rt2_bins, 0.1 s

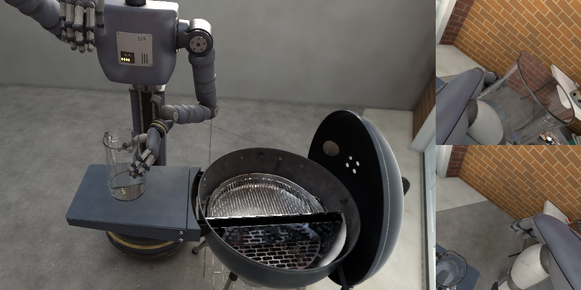R 471 -17 1318, 0 0 -100, 100 0 0, 96, tips 15 -12 123, 21 106 124, 4 106 125, -13 107 122, -28 104 102. L 464 16 953, 46 -84 -28, -86 -50 8, 96, tips 3 10 122, 20 -106 124, 2 -108 125, -13 -111 120, -27 -105 102. Camera 1177 219 1554, -80 9 -60, 4 99 9

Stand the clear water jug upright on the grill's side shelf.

0 128 128 128 128 128 128 0 128 128 128 128 128 128 128 128 128 128 128 128 128 128 128 127 114 126 127 128 121 25 128 128 128 128 128 128 128 128 128 128 128 128 128 128 128
